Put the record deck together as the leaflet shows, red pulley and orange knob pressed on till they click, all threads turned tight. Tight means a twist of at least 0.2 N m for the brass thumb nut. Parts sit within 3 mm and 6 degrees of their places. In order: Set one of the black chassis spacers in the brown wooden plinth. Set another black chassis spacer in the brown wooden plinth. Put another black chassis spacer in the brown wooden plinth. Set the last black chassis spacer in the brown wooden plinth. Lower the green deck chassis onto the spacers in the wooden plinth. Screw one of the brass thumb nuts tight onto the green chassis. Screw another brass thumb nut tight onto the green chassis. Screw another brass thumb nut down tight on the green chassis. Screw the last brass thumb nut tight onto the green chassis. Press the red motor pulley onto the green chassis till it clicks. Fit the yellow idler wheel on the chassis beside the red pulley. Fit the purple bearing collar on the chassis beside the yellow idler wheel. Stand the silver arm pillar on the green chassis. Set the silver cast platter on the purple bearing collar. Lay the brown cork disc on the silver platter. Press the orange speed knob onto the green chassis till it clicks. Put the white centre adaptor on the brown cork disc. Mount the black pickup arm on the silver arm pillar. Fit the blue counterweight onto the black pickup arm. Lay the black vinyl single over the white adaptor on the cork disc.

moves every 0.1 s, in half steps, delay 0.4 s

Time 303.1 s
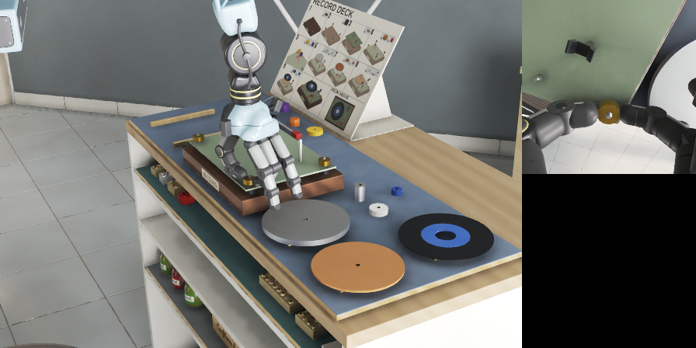C525 R490681627499600500573501431023t500476656i530599674m500522659r470595676e461498624

Ri500509493r500508494
Rr500505496
R500498500r500502498
R500484500i500501499
R499464502r500502498
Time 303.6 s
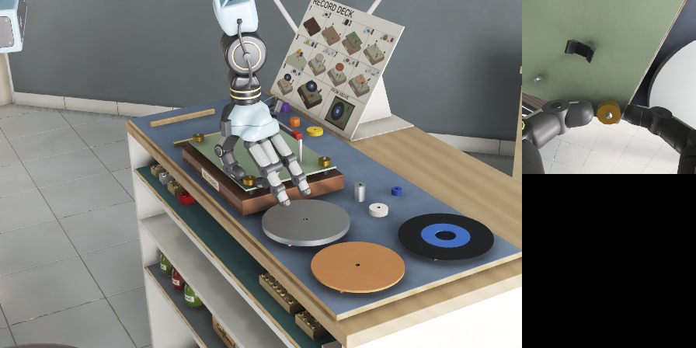C525 R490680627499600500573501431032t500471657i530621660m500527660r470621660e461498624

R499434512500492500500r500505496
R502410526500480500500t500501500m500499500r500504497
R505416552500458500500m500498499
R508438579500438500500t500508497i500496504m500487495r500498502
R512470604500420500500t500502500i500501500m500498500r500500499
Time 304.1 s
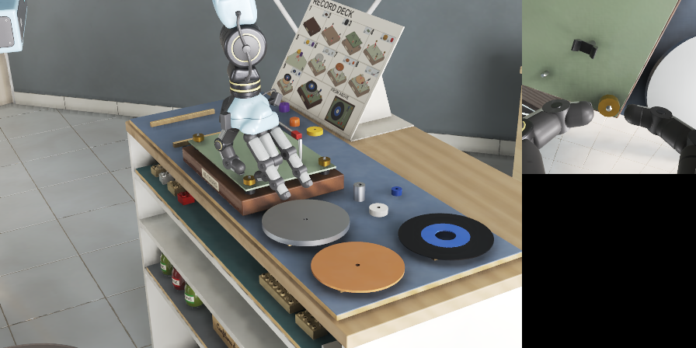C525 R490675627499600500573501431032t500471657i530624657m500527660r470622660e459495624

R514490618498410499500t500506498i500498502m500492497r500499501e506502543
R513500624498404499500t500499502i500501499m500504503r500503497
R513500624500404500500
R513502624500404500500r500503497
R513502624501404498500t500498500i500502498r500503497
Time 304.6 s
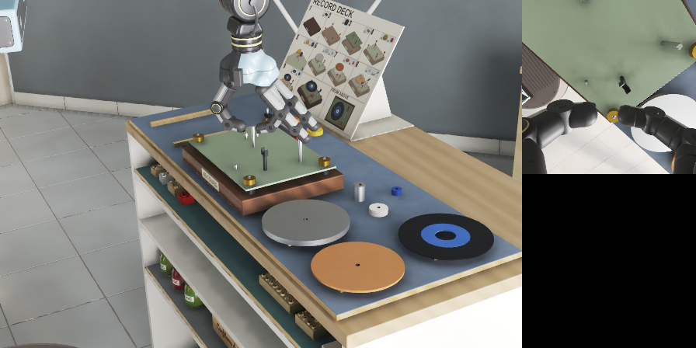C525 R492659646500600500597500476021t500476656i530624658m500520658r470622659e450482630

R514500625503404500500t500499500m500501500
R513500624503404500500r500504496
R515502621503404500500i500503497e531546505
R514506622504404498500e535556505
R515522624504404498500
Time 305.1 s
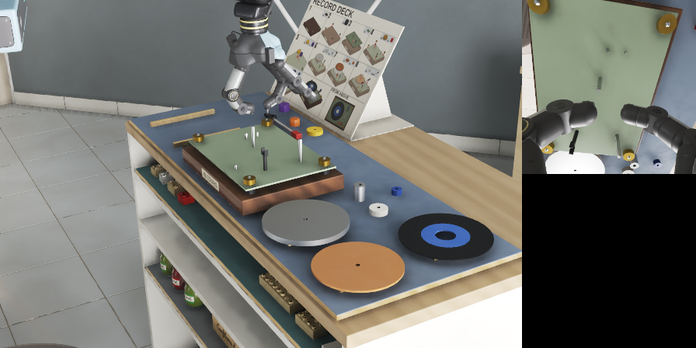C525 R495660678501600500580499560025t500475658i530623659m500523660r470622659e454486640

R514540622503404500500
R514564615503410500500
R513582607504418501500
R509590585503434500500
R506590561503452500500e526600536
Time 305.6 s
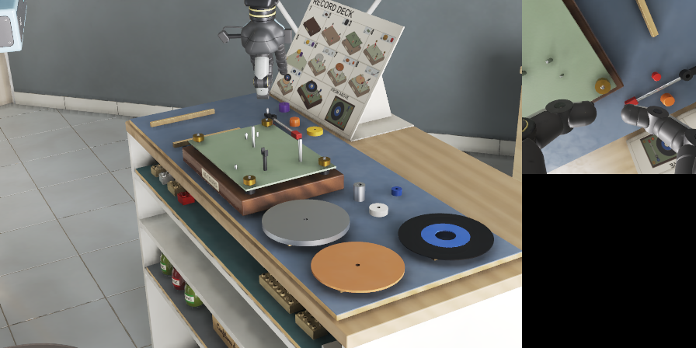C525 R499662711499600503504497600026t500474658i530622659m500523660r470622659e463500644

R503572534503472500500e517574522
R502550511e509544511
R503522500e503514507
Re500502503
R498502499501500498500
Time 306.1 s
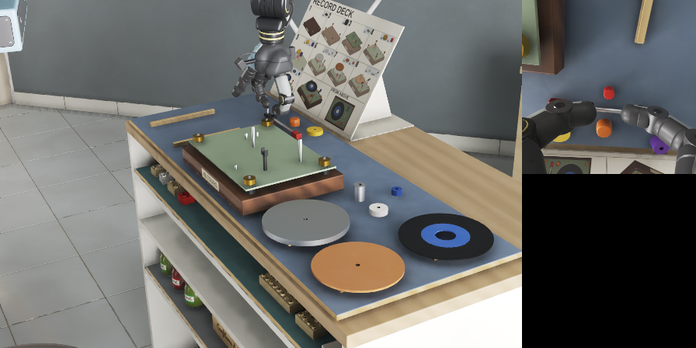C525 R501684733496600503446495584026t500474658i530622659m500523660r470622659e474528654

hold
hold
R500504500
R498510499
R498520499
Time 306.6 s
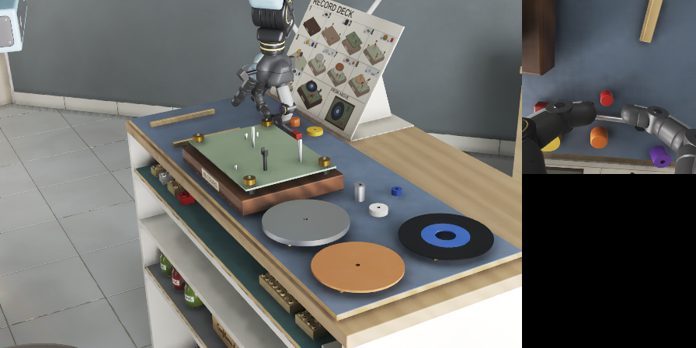C525 R501688734496600504445494583026t500474658i530622659m500523660r470622659e475534656

R498526499
R500524500
R500516500t500502500i500502498m500498500r500503497
R500510500t500505500m500495500
R501506498t500505500m500495500
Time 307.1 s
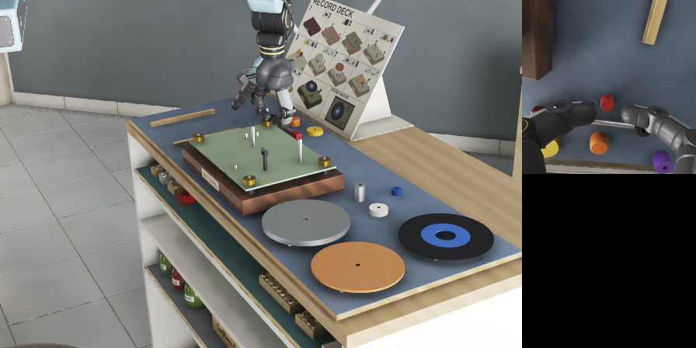C525 R501691733496600504444494583026t500474658i530622659m500523660r470622659e475535657

Rt500504500m500495500r500503497
R500502500t500503500m500495500
Rt500503500m500495500
R499498502t500503500m500495500
R497486500t500501499m500497498r500503497e499492494
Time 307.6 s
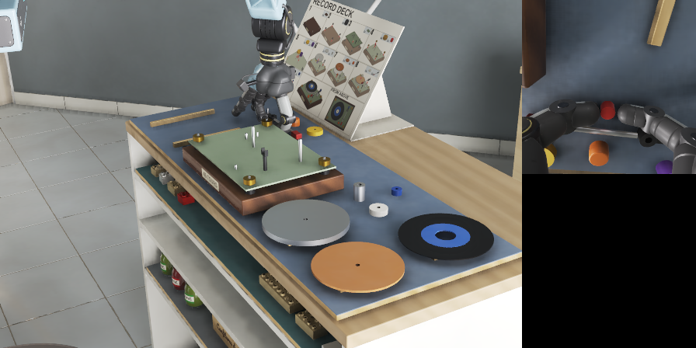C525 R501695733496600504444494583019t500478658i530621660m500520660r470621660e475539658

R498470499t500503497i500499501m500493495r500499500e497478490
R498440486t500506496i500495504m500489493r500496503e493452475
R495416472i500492506m500490495r500494505e489432463
R488408445t500507497i500492506m500490495r500495503e484418440
R485416418i500492506r500497502e480416425
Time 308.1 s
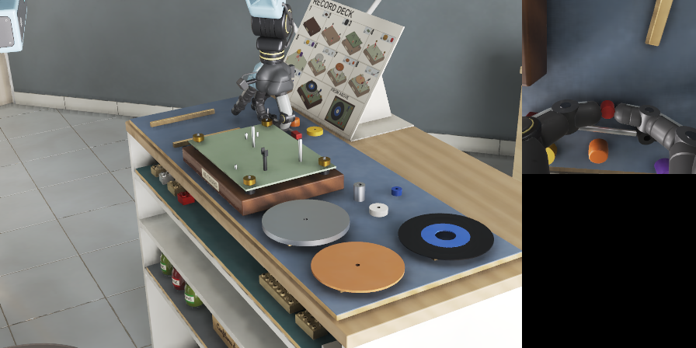C525 R501693734496600504444494583012t500480658i530621660m500515660r470620661e475538658

R478444389499502502500i500492505m500490495r500497502e478428413
R474470374r500493504e479444409
R474490374499500502500r500494503e480460415
R479500385t500505498i500495503m500491497r500495503e482472426
R482512411t500506497i500493503m500490495r500495503e489490446
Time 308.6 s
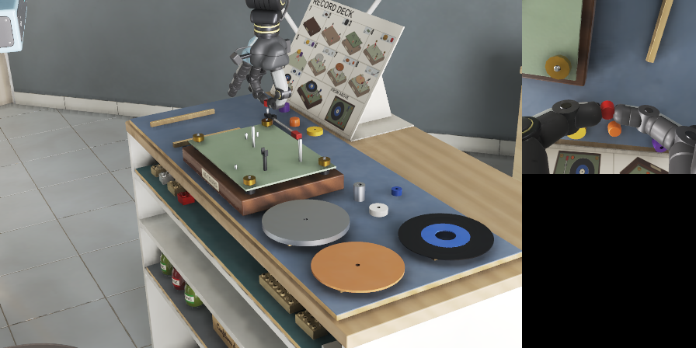C525 R499673720497600505444495583010t500481657i530611668m500514659r470610668e472520646

R488522440t500504498i500494503m500493497r500494503e497502466
R494528471t500503499i500495502m500494498r500497502e505514489
R498528489i500496502m500495498r500498501e507516500
R501516498i500497501e505512506
R500506500t500503499i500499500r500501499e502504504
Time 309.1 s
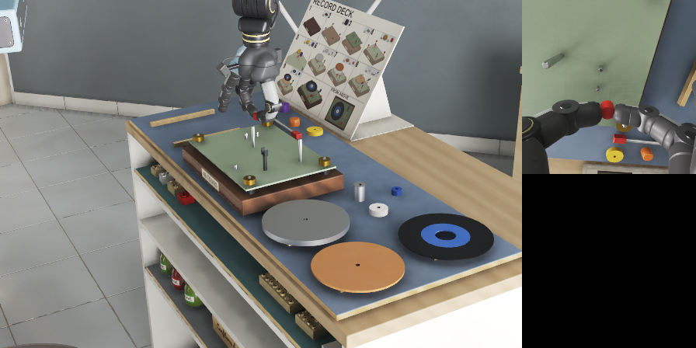C525 R493671693497600504445495583011t500481657i530602673m500514660r470603673e467509626

Ri500501499r500501499e500500503
hold
Rr500499500
hold
R500500500
R502500501
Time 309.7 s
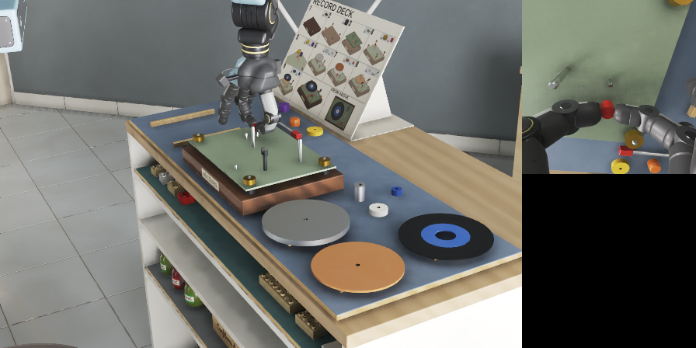C525 R493676690497600504445495583011t500480658i530596675m500515660r470599674e468512625

R503502502
hold
R500504500
R500508500
R500512500
R500512500
R500500500r500499500
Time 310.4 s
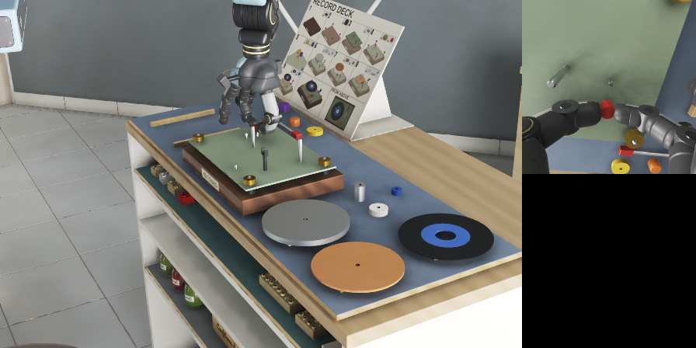C525 R493677690497600504445495583011t500480658i530597675m500515660r470598675e468512625

Ri500500501r500498501
Rr500499500
hold
hold
hold
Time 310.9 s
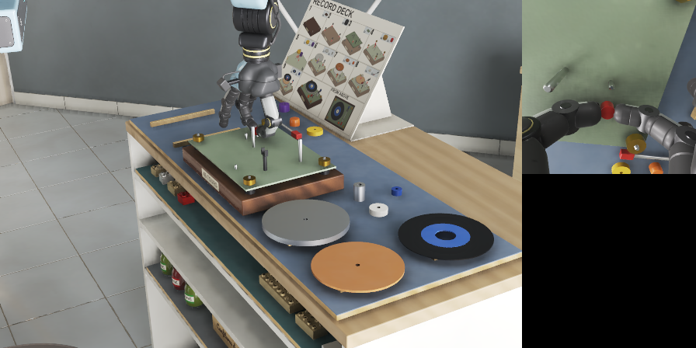C525 R493678690497600504445495583011t500480658i530597675m500515660r470598675e469514626

R500498500
R500492500
R500486500
hold
R500496497
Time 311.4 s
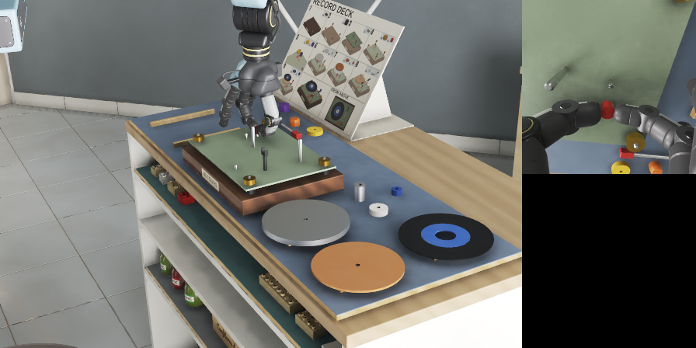C525 R493678690497600504445495583011t500480658i530597676m500515660r470597675e468513626

hold
hold
R500500500
hold
hold
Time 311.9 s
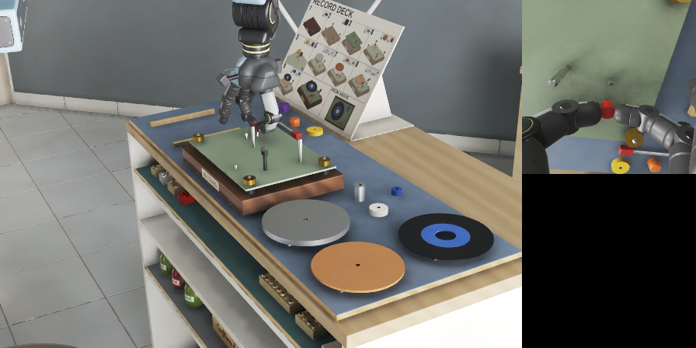C525 R493676690497600504445495583011t500480658i530597676m500515660r470597675e468512625

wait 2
R497502500
R496506502
R499510502
R500510500
R500510500
R500512500
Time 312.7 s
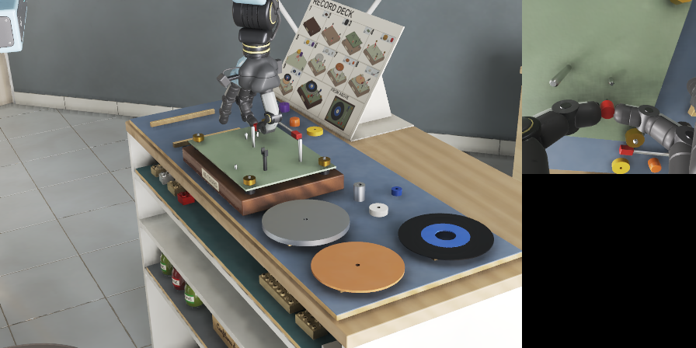C525 R493676690497600504445495583011t500480658i530597676m500515660r470597675e468512625

R500500500m500494497
Rm500496498r500499501
Rt500503499m500496499r500500501
Ri500500499
Rt500503499
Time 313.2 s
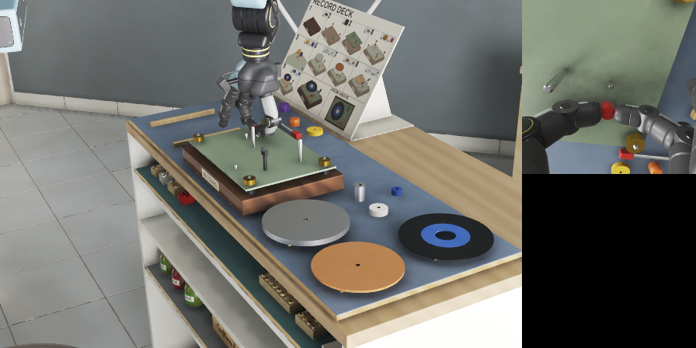C525 R493679690497600504445495583010t500480657i530597676m500514660r470597675e469514626

Rt500504499m500495498
hold
R499496502
R500494500
R500490500
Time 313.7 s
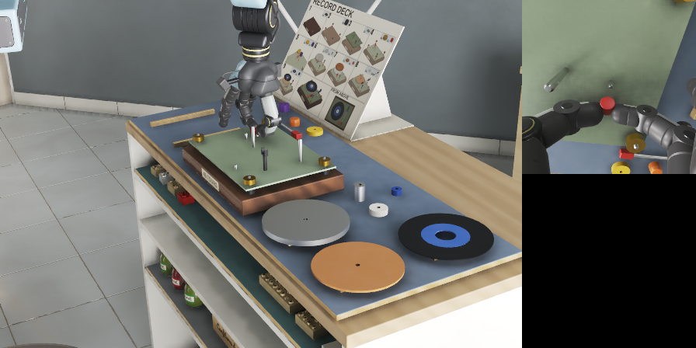C525 R493678690497600504445495583008t500482658i530597675m500512660r470597675e468513626

R500488500
R500486500
R500482500
R500482500
R500482500
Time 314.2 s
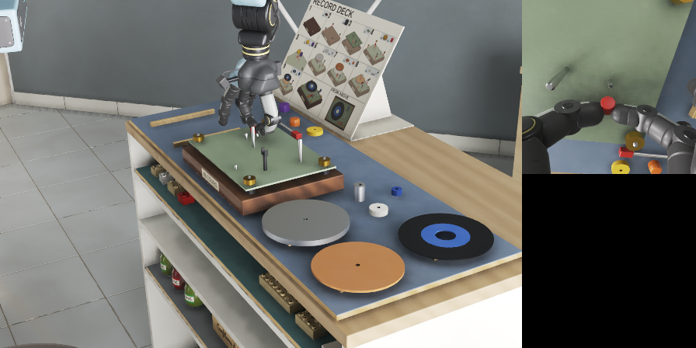C525 R493677690497600504445495583007t500482658i530597675m500513660r470597676e468512626

R498488499
hold
R500500500
hold
hold
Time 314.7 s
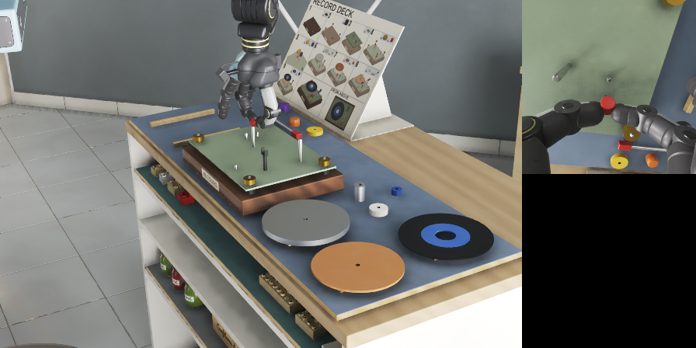C525 R493673690497600504445495583007t500482658i530597675m500513660r470597676e466509625

hold
R500488500499500502500
R500480503498498503500
R501480508491492513500
R500486514484486523500
